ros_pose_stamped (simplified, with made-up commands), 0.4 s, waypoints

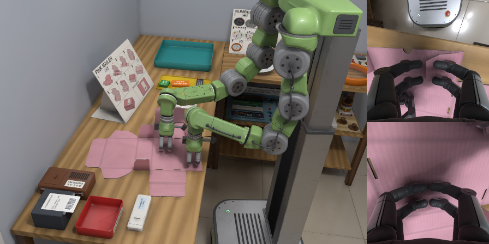R 491 -10 -2, 3 15 -99, 1 99 15, 1, tips 19 -8 127, 18 9 129, -18 10 130, -18 -8 128. L 370 66 16, 0 -19 -98, 2 98 -19, 18, tips 19 17 130, 18 -17 131, -18 -16 131, -18 16 130. Base. Camera 454 1321 1070, -2 -82 -57, -100 1 3
right_pose: {position: {x: 0.4913, y: -0.0100, z: -0.0016}, orientation: {x: 0.009, y: 0.997, z: 0.075, w: 0.016}}
right_gripper: {position: 0.0015}
right_thumb: {thumb_x: 0.0185, thumb_y: -0.0084, thumb_z: 0.1267}
right_index: {index_x: 0.0184, index_y: 0.0090, index_z: 0.1289}
right_middle: {middle_x: -0.0184, middle_y: 0.0098, middle_z: 0.1298}
right_ring: {ring_x: -0.0184, ring_y: -0.0082, ring_z: 0.1277}
left_pose: {position: {x: 0.3703, y: 0.0659, z: 0.0156}, orientation: {x: 0.012, y: 0.995, z: -0.097, w: 0.002}}
left_gripper: {position: 0.0177}
left_thumb: {thumb_x: 0.0186, thumb_y: 0.0166, thumb_z: 0.1305}
left_index: {index_x: 0.0184, index_y: -0.0171, index_z: 0.1308}
left_middle: {middle_x: -0.0184, middle_y: -0.0165, middle_z: 0.1307}
left_ring: {ring_x: -0.0184, ring_y: 0.0165, ring_z: 0.1305}
base: {forward: 0.0000, left: 0.0000, turn_left: 0.000}

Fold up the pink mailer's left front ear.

right_pose: {position: {x: 0.4860, y: -0.0098, z: -0.0208}, orientation: {x: 0.007, y: 0.996, z: 0.086, w: 0.008}}
right_gripper: {position: 0.0029}
right_thumb: {thumb_x: 0.0185, thumb_y: -0.0094, thumb_z: 0.1296}
right_index: {index_x: 0.0184, index_y: 0.0090, index_z: 0.1299}
right_middle: {middle_x: -0.0184, middle_y: 0.0088, middle_z: 0.1298}
right_ring: {ring_x: -0.0184, ring_y: -0.0092, ring_z: 0.1297}
left_pose: {position: {x: 0.3704, y: 0.0671, z: 0.0387}, orientation: {x: 0.007, y: 0.995, z: -0.097, w: 0.002}}
left_gripper: {position: 0.0082}
left_thumb: {thumb_x: 0.0186, thumb_y: 0.0116, thumb_z: 0.1303}
left_index: {index_x: 0.0184, index_y: -0.0121, index_z: 0.1308}
left_middle: {middle_x: -0.0184, middle_y: -0.0115, middle_z: 0.1307}
left_ring: {ring_x: -0.0184, ring_y: 0.0126, ring_z: 0.1309}
